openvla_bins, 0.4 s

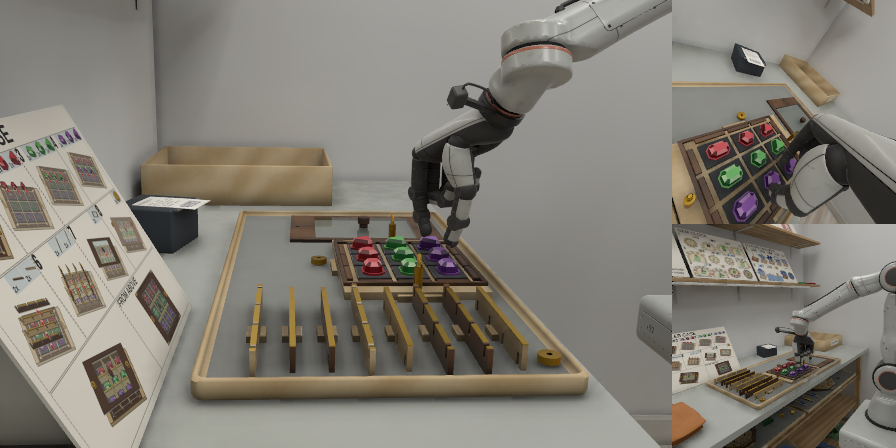R 154 7 1063, -6 97 23, -52 -23 82, 20, tips 21 37 177, 22 96 178, 9 62 105, -14 57 94, -30 55 84. Base. Camera 332, 2 -97 -23

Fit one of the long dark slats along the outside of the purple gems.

123 121 95 130 95 121 27 128 129 128 128 126 128 128 128 128 128 128 128 128 128 128 128 128 128
